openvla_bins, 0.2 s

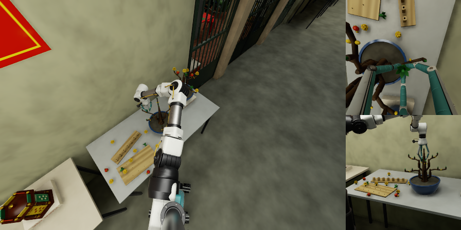R -237 -38 1218, 0 53 85, -37 -79 49, 8, tips 0 -12 198, 9 5 198, -9 5 198. Base. Head -83 58. Camera 1255, 0 -53 -85

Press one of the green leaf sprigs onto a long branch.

128 128 128 128 128 128 0 128 128 128 128 128 128 128 128 128 128 128 128 128 128
